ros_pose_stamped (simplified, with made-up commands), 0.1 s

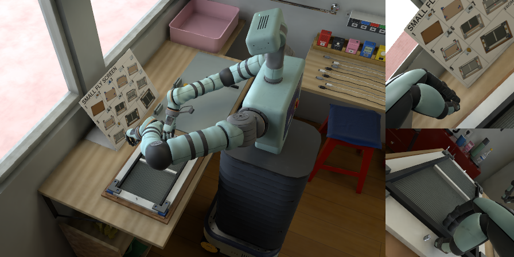R 421 101 46, -3 3 -100, 6 100 3, 23, tips 13 20 105, 18 56 105, 4 56 105. L 518 251 126, 9 0 -100, -100 1 -9, 0, tips 12 -35 104, 18 -42 105, 4 -41 105. Base. Camera -143 1077 1384, 28 -60 -75, -91 -42 0
right_pose: {position: {x: 0.4210, y: 0.1009, z: 0.0458}, orientation: {x: -0.030, y: -0.999, z: -0.016, w: 0.014}}
right_gripper: {position: 0.0228}
right_thumb: {thumb_x: 0.0127, thumb_y: 0.0205, thumb_z: 0.1047}
right_index: {index_x: 0.0182, index_y: 0.0560, index_z: 0.1055}
right_middle: {middle_x: 0.0039, middle_y: 0.0558, middle_z: 0.1054}
left_pose: {position: {x: 0.5183, y: 0.2511, z: 0.1262}, orientation: {x: -0.704, y: 0.709, z: -0.032, w: 0.030}}
left_gripper: {position: 0.0000}
left_thumb: {thumb_x: 0.0120, thumb_y: -0.0348, thumb_z: 0.1038}
left_index: {index_x: 0.0181, index_y: -0.0421, index_z: 0.1051}
left_middle: {middle_x: 0.0040, middle_y: -0.0408, middle_z: 0.1052}
base: {forward: 0.0000, left: 0.0000, turn_left: 0.000}

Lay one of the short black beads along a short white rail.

right_pose: {position: {x: 0.4212, y: 0.1015, z: 0.0532}, orientation: {x: -0.030, y: -0.999, z: -0.016, w: 0.014}}
right_gripper: {position: 0.0213}
right_thumb: {thumb_x: 0.0127, thumb_y: 0.0225, thumb_z: 0.1047}
right_index: {index_x: 0.0181, index_y: 0.0561, index_z: 0.1055}
right_middle: {middle_x: 0.0039, middle_y: 0.0559, middle_z: 0.1054}
left_pose: {position: {x: 0.5184, y: 0.2512, z: 0.1262}, orientation: {x: -0.704, y: 0.709, z: -0.032, w: 0.030}}
left_thumb: {thumb_x: 0.0125, thumb_y: -0.0376, thumb_z: 0.1028}
left_index: {index_x: 0.0181, index_y: -0.0393, index_z: 0.1042}
left_middle: {middle_x: 0.0040, middle_y: -0.0399, middle_z: 0.1048}
base: {forward: 0.0000, left: 0.0001, turn_left: 0.000}
